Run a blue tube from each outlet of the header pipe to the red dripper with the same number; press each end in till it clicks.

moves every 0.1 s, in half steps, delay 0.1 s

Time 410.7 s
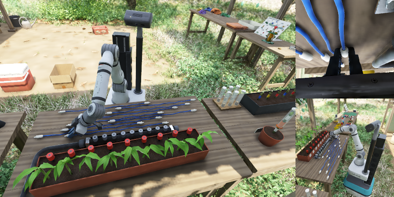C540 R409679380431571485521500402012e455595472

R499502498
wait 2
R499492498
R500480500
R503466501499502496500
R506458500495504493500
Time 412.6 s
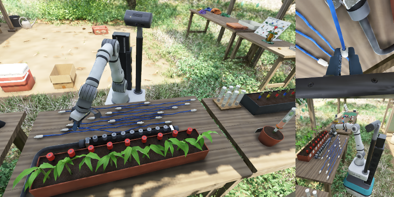C540 R422663380465592480473470408012e454591483

R523488500482522475500
R525488499482520475500
R525486499483520472500
R525486499483522472500
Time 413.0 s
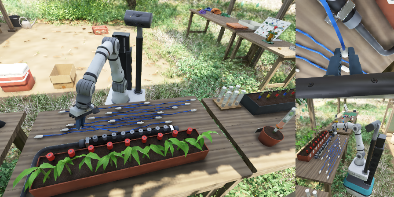C540 R428661379480594472453466419012e453589487

R525488497484522474500
R525486499484522474500
R523486498483520472500
R525486497481520473500
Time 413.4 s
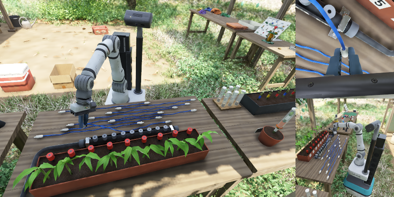C540 R433658379493593463433469433012e454588492

R525484497482522475500
R523484498484522474500
R523484498484522474500
R523486498481522473500
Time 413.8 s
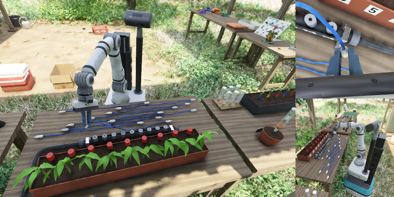C540 R438655378504587452418476449012e454587498

R525484497481520473500
R523484498484520474500
R522484496484520474500
R521488494485520476500
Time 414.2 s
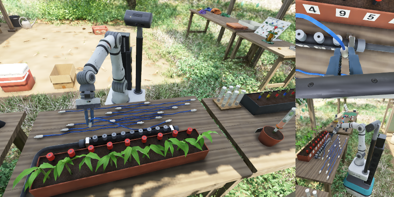C540 R442652378511580441408486463012e455586502

R520498484486516480500
R519510476490512485500
R514520469495508491500
R510524469497504497500
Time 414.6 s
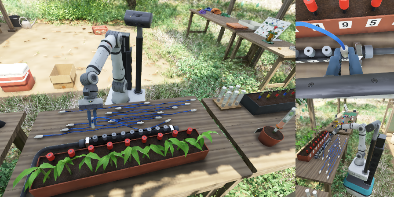C540 R447652374515571431403498477012e456586502

R507520474497500499500
R505514483
R502506493
R501502497
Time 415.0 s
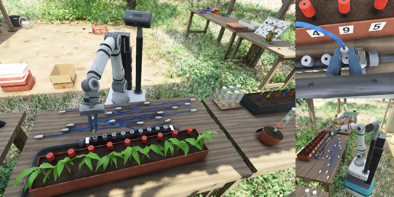C540 R448656369515570430403499478012e455587498

hold
R500500500
hold
hold
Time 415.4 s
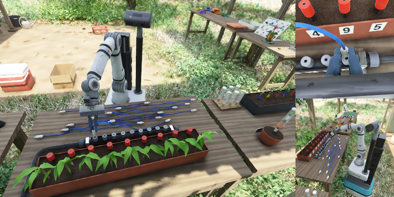C540 R449656369515570430403498478012e455587498

R498504501
R496510501
R497516503
R497518503
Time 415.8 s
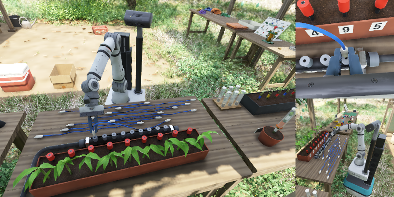C540 R448657369515570430403498478012e455587498

R498516501
R500512500502500499500
R502508499
R500508500
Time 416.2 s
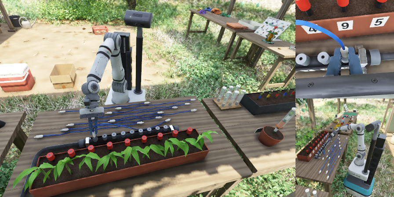C540 R448660369515570431403499478012e455587497

hold
hold
R499516498503500501500
R499526498
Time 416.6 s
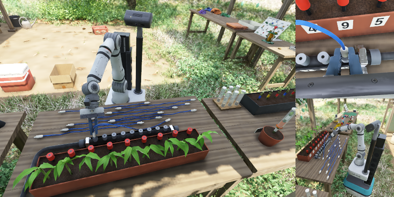C540 R448661369515570430403499478012e455587497

R500536496504500500500
R500546494507500502500
R500548494509500501500
hold
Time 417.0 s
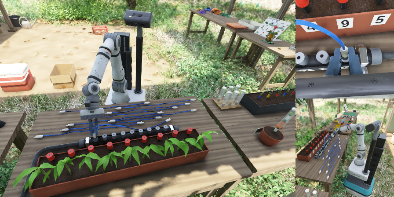C540 R448663369515570430402499478012e454587495

hold
hold
R500530496507500502500
R499518498505500502500
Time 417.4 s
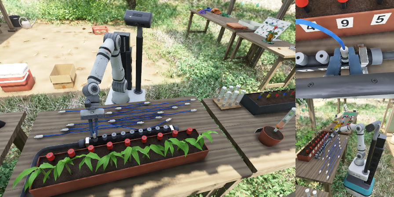C540 R448663369515570430402499478012e454587495

R500508500503500501500
R498498501
R499496503
R499496503500500500500
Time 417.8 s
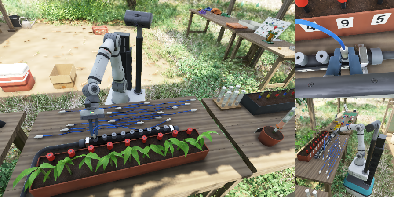C540 R448663369515570430402499478012e454587496

hold
hold
R499496503500500500516
hold
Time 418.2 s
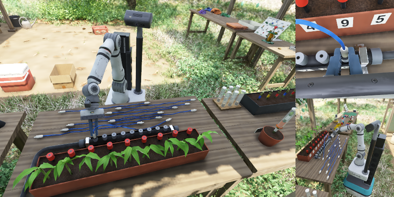C540 R448663369515570430402499478012e454587496

hold
R500498500
hold
hold
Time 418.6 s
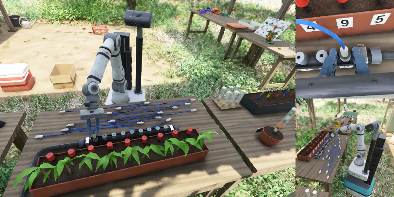C540 R448662369515570430402499478028e454587496

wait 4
R502502499
hold
R500500500
hold
R499498503
R498494507
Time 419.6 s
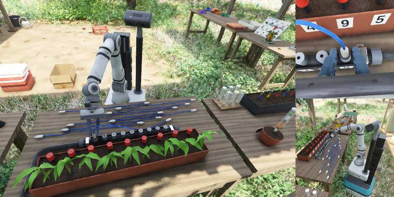C540 R448663369515570430402499478028e454587496

R497486516
R494476530504504499500
R489468545507506495500
R486468561512510493500
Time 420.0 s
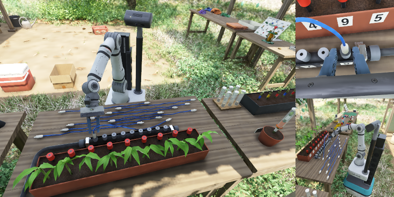C540 R447659374514571431402500480028e455586503

R486468571520514490500
R489472574525518487500
R497478572526522484500
R515484563528522483500
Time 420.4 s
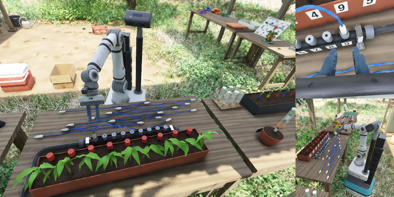C540 R445653387514578439401509489028e457585512

R533486554529520485500
R553492540529520485500
R569494532528522483500
R579498528528522483500
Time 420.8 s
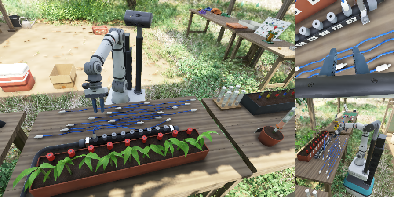C540 R451650399515587454403521508028e458585518

R581498528528522483500
R581496528528520483500
R581496528528520483500
R583496527527522481500
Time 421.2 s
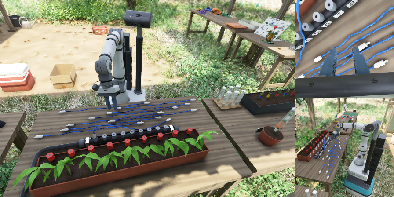C540 R470649406520594472409529531028e458585515

R582496525525522482495
R583500523526520484500
R583506518528520483500
R583512512527520481500
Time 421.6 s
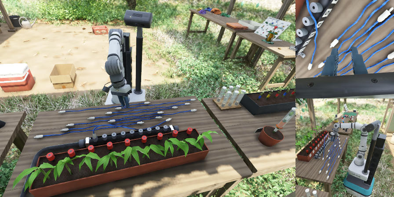C540 R489649411528595487420530551023e459585510

R582516508527522481500
R582518504528522483500
R582522502528520483500
R582522502525520482500
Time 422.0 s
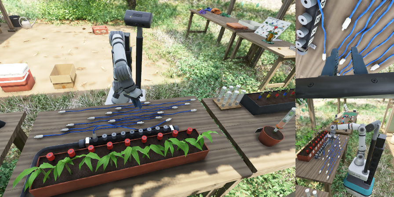C540 R504652413537593499432527568023e461586504

R582522502525522482500
R584522501528522483500
R583522499528520483500
R579520501525520482500
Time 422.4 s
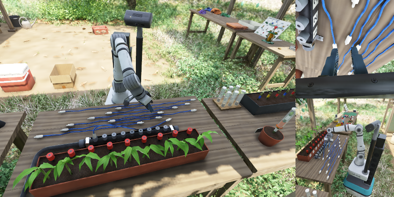C540 R522657413549587511447519582023e465588494

R575522500523520483500
R564532500524520485500
R549540499521518488500
R530542500517514489500
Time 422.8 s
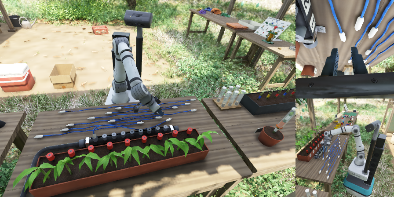C540 R540664413562576519463506593023e471591484

R515542501512510491500
R504534500509506495500
R501522502505504496500
R500510500
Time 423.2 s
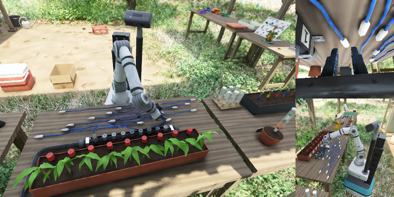C540 R543672413567571521470500595023e472593481

hold
hold
hold
R510506503500498500500
R520512508
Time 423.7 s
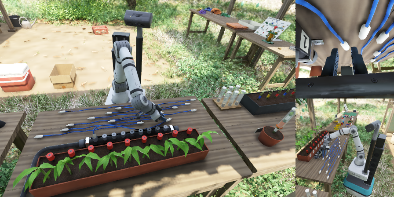C540 R543673413567571521470500595023e472593480

R529518510500498500500
R531520510500498500500
R524522506500498500500
R512518504
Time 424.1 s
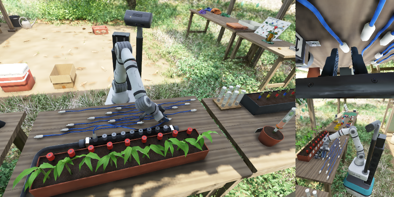C540 R549677415567571522469500595023e475594479

R505514502
R504512500
hold
hold
